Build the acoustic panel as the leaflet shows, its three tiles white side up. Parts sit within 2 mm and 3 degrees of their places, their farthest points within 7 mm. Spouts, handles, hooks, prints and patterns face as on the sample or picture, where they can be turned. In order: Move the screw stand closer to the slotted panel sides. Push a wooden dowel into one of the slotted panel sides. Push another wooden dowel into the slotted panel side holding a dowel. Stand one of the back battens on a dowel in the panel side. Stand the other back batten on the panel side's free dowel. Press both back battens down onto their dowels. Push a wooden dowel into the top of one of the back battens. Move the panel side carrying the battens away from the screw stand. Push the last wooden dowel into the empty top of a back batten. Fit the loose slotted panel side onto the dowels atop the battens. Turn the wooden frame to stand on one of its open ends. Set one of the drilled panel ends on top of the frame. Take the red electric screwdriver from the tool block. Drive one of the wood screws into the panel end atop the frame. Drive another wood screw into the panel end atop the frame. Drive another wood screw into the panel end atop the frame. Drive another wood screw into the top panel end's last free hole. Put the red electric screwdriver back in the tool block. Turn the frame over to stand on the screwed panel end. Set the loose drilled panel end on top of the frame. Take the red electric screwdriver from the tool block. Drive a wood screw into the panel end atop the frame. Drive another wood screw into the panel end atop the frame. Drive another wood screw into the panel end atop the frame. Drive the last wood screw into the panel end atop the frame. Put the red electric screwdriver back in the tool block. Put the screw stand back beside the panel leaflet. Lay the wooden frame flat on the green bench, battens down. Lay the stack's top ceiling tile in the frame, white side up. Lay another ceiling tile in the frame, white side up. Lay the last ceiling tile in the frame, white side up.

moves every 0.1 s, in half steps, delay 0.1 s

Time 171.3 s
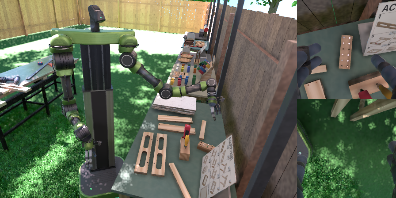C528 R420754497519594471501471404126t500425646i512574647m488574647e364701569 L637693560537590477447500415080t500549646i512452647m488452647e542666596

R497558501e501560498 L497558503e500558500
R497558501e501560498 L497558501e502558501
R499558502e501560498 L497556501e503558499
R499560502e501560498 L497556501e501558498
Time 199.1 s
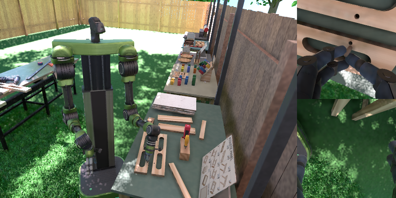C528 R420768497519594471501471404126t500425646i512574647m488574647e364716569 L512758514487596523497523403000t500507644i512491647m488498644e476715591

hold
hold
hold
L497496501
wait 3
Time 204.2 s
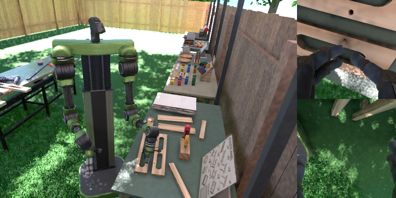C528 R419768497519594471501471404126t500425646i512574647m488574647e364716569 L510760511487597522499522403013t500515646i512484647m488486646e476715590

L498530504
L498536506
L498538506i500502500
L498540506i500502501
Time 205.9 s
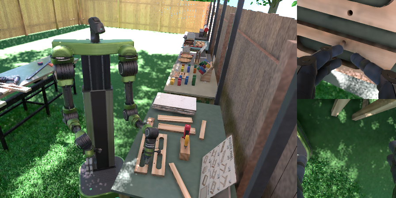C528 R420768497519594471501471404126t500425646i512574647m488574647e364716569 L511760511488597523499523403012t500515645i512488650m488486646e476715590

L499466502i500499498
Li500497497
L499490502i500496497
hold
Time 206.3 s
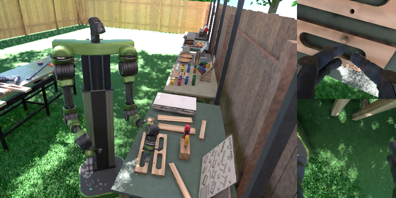C528 R419768497519594471501471404126t500425646i512574647m488574647e364716569 L510755511487597522499522403012t500515645i512488648m488486646e476715590

hold
hold
hold
R499494502e501494498 L497494501e501494498
R499484502e501484498 L497484501e501482498
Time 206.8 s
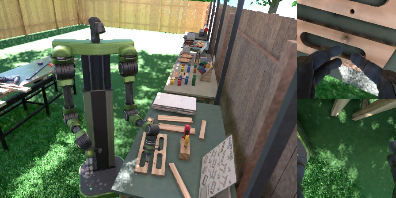C528 R420768497519594471501471404126t500425646i512574647m488574647e364716569 L511755511487597522499522403013t500515645i512485647m488486646e476715590

R499468502e501468498 L499468502e501468498
R499454502e501454498 L499452502e501454498
R499438502e501446498 L499438502e502444496
R499430502e501442498 L499428502e502440496
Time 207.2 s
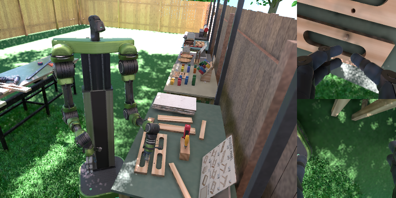C528 R420763497519594471501471404126t500425646i512574647m488574647e364710569 L511750511487597522499522403013t500515645i512485647m488486646e476709590

R497430501e501440498 L499430502e502440496
R498434499e501440498 L499434502e502440496
R498438499e501440498 L499438502e501440498
R500438500e501440498 L497438501e501440498
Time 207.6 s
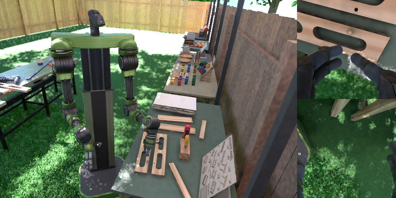C528 R419751497519594471501471404126t500425646i512574647m488574647e364701569 L511739511487597522499522403013t500515645i512485647m488486646e476700589

R499442502e501440498 L497442501e501440498
R499440502e501440498 L497440501e501440498
R499440502e500440500 L499440502e501440498
R499440502e500440500 L499440502e501440498
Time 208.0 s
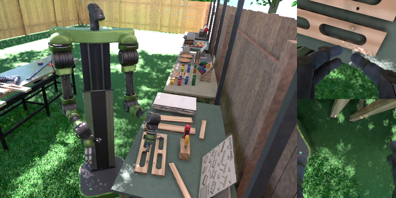C528 R420744497519594471501471404126t500425646i512574647m488574647e364692569 L510731511487597522499522403013t500515645i512485647m488486646e476691589

R499440502e500440500 L499440502e501440498
R499442502e500440500 L499442502e501440498
R499442502e500440500 L499440502e501440498
R499440502e501440498 L499440502e501440498
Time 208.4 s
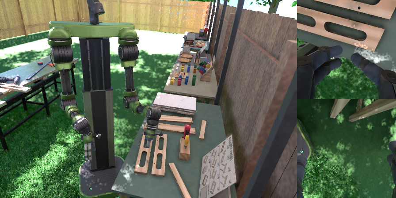C528 R420735497519594471501471404126t500425646i512574647m488574647e364683569 L511722511487597522499522403013t500515645i512485647m488486646e476682589

R499438502e501440498 L499438502e501440498
R499440502e501440498 L499440502e501440498
R499448502e500440500 L499448502e500440500
R497460501e500448500 L499460502e500448500
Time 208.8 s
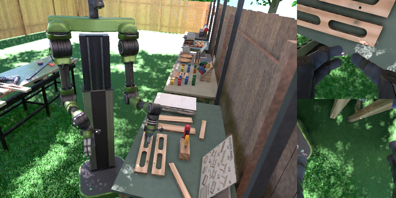C528 R420726497519594471501471404126t500425646i512574647m488574647e364674569 L511713511487597522499522403013t500515645i512485647m488486646e476673589

Re500464500 Le500464500
hold
L497494501
hold
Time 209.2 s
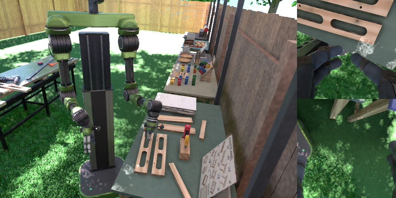C528 R420722497519594471501471404126t500425646i512574647m488574647e364670569 L511710511487597523499523403013t500515645i512485647m488486646e476669590

hold
L508506518497500503500
L517518537494500508500
L528536568490498513500
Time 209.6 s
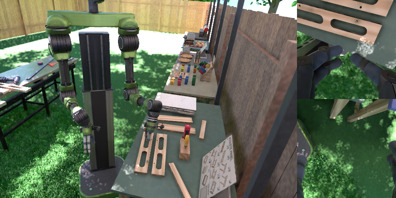C528 R419722497519594471501471404126t500425646i512574647m488574647e364670569 L511710513486597522498522402013t500515645i512485647m488486646e476669591

L535548592488496514500
L538558613487494516500
L534560627488494514500
R499498502 L529560633490496513500
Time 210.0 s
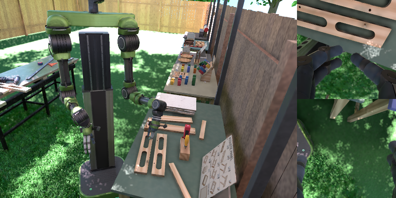C528 R420722497519594471501471404126t500425646i512574647m488574647e364670569 L517718527478596515499515401013t500515645i512485647m488486646e471670600

L523558637492498510500
L516556639494500508500
L509554640
L504552642497504503500
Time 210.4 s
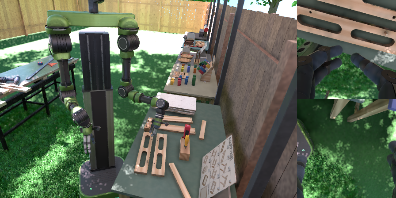C528 R420722497519594471501471404126t500425646i512574647m488574647e364670569 L520728551472596511499511401013t500515645i512485647m488486646e463669606

L498550642
L493546642501508498500
L487544642503510497500
L484542643505512493500
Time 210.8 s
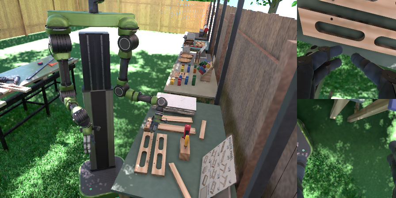C528 R420722497519594471501471404126t500425646i512574647m488574647e364670569 L520735569473596511496510401013t500515645i512485647m488486646e454668607

L477542644506514492500
L473540645508516490500
L469540643509518489500
L464538641510518487500
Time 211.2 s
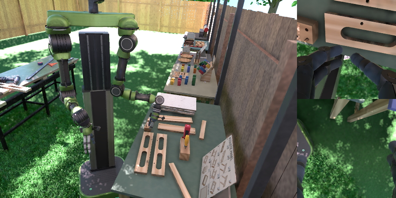C528 R420722497519594471501471404126t500425646i512574647m488574647e364670569 L517741591478596515490513401013t500515645i512485647m488486646e447667603

L460540639511520485500
L457542631513520484500
L458546617513520484500
L467548586512516487500
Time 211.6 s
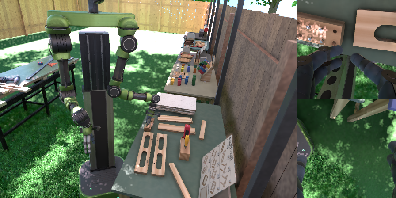C528 R420722497519594471501471404126t500425646i512574647m488574647e364670569 L511748611488597521482518403013t500515645i512485647m488486646e442665595

L478546554
L489536526
hold
L500508506
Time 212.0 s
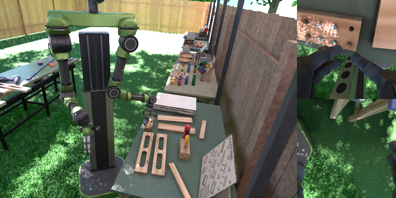C528 R420722497519594471501471404126t500425646i512574647m488574647e364670569 L509754617492597524478522405013t500515645i512485647m488486646e442665592

hold
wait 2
L499512502
L497526501
L497536501
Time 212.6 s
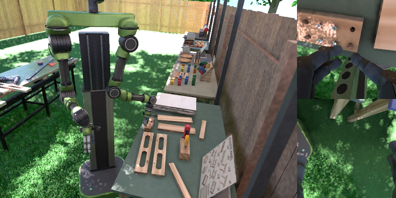C528 R419722497519594471501471404126t500425646i512574647m488574647e364670569 L509754617492597525478522405013t500515645i512485647m488486646e442665592

L497538501
L497528501
L499516502
hold
